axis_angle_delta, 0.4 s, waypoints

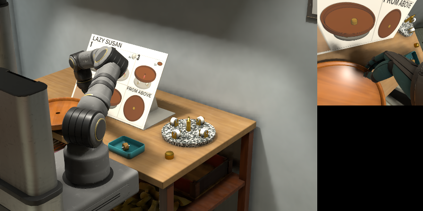R 403 384 46, -20 40 -90, 40 -80 -44, 5, tips 12 31 104, 21 47 104, 6 50 105. Base. Camera -805 -1039 917, 68 60 -42, 65 -76 -1

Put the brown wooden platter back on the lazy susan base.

position: 0.1 0.0 4.0; rotation: 0.84 0.54 -0.02 0.8; gripper: 0.0; thumb: 0.8 4.1 -3.0; index: -0.5 -1.9 -1.0; middle: -0.3 -2.3 -1.6
base: 0.0 0.0 0.0
